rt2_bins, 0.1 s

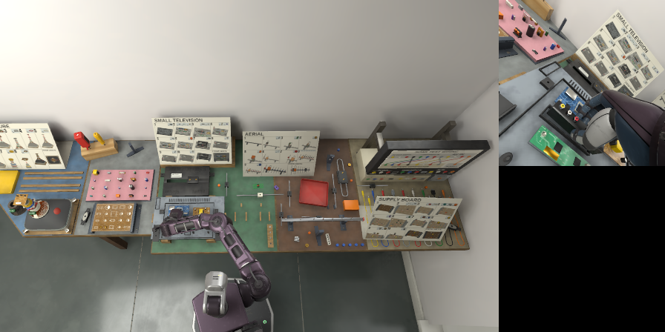R 552 100 865, -1 -5 -100, 94 -35 1, 12, tips 13 27 104, 19 52 104, 4 52 104, -8 36 47, -18 35 42. Base. Camera -11 -77 2472, 40 -16 -90, -34 -94 1

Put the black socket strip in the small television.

0 129 128 127 128 128 128 255 128 128 128 128 128 128 128 128 128 128 128 128 128 128 128 128 128 128
